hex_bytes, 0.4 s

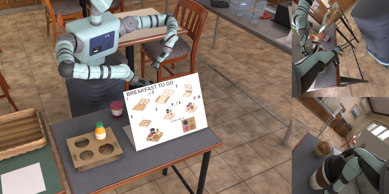R 17 962 1310, 20 98 -1, 98 -20 -5, 81, tips 13 -18 99, 18 97 100, 3 98 101. L 101 970 1607, 7 99 8, 63 -10 77, 0, tips 54 -81 67, 19 -56 81, 4 -58 86. Base. Camera 1853, 0 60 80, 100 -1 0

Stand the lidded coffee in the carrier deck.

8077EE85A8008008000008058268188007D981A8007E0814800800800800800800FFF800800800800800800800800800800800800
